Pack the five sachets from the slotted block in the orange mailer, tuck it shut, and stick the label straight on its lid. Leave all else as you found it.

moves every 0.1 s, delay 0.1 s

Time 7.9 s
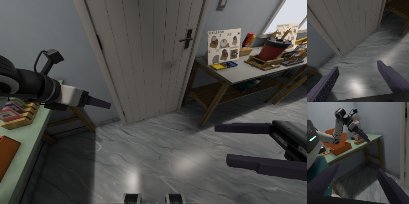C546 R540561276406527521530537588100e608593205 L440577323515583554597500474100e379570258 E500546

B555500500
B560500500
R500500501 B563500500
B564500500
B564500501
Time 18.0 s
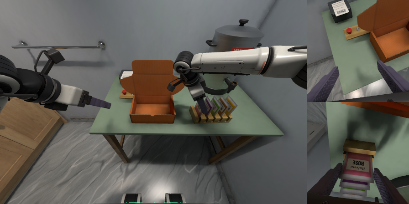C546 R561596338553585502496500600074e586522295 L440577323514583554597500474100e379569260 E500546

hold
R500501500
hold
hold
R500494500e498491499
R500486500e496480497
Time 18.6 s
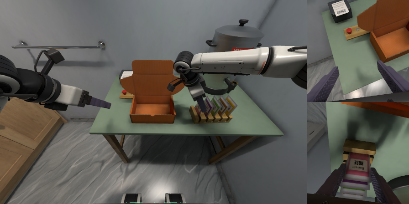C546 R561596338553585502496500600064e586520295 L440577323514583554597500474100e379569260 E500546

R499478500
R497474501500500502500
R494473502500500506500
R488473503499500511500e504480492
R479478504499501516500e506482491
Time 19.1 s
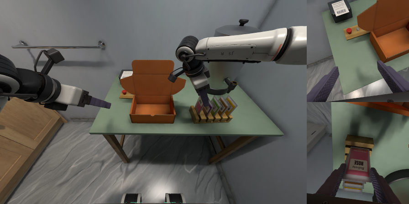C546 R559584338547588502495500600064e587510292 L440577323514583554597500474100e379569260 E500546

R471483504499501521500
R465490503499501525500
R461496503499502528500
R457502502499501528500
R455508502500501528500
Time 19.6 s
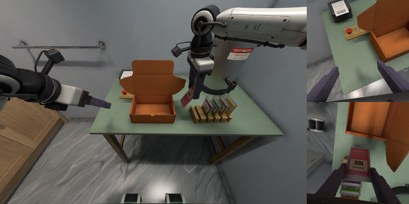C546 R543577340510600500497500600064e592511290 L440577323514583554597500474100e379569260 E500546

R455513502500502529500
R456517502500502529500
R459519503500501527500
R463520504500500524500
R470517504500501520500
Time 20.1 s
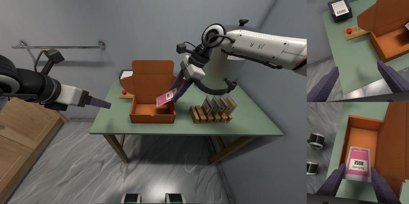C546 R519584341459591500500500600064e601526289 L440577323514583554597500474100e379569260 E500546

R478514503500501516500
R488508502500500509500
R496503501500500503500
hold
hold
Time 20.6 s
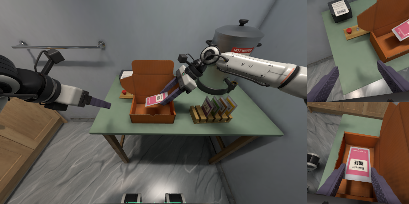C546 R509590343439579500501500600064e602536288 L440577323514583554597500474100e379569260 E500546

hold
hold
R498508499
R495516499
R493523500
R492528501
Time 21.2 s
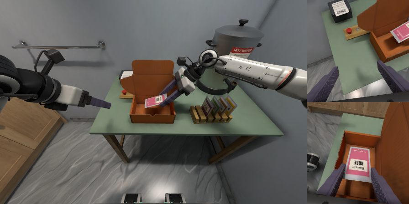C546 R507594343438579500500500600064e601539289 L440577323514583554597500474100e379569260 E500546

R492531500
R492531500
R494530500
R496528500500501500517
R498522500
